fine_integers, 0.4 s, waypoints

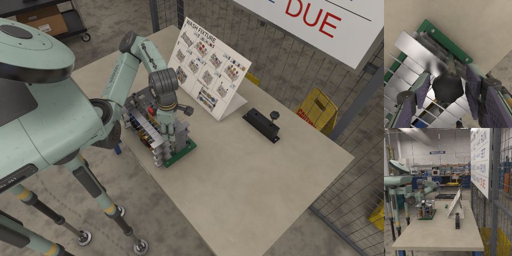R 426 -145 177, 1 0 -100, -77 -64 0, 47. Base. Camera 133 -619 958, 37 45 -81, 77 -64 0
42564,-14519,17715,-28437,13294,-88,4707,0,0,0

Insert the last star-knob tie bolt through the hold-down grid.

42498,-14596,18215,-28443,13275,-90,5357,-2,14,0
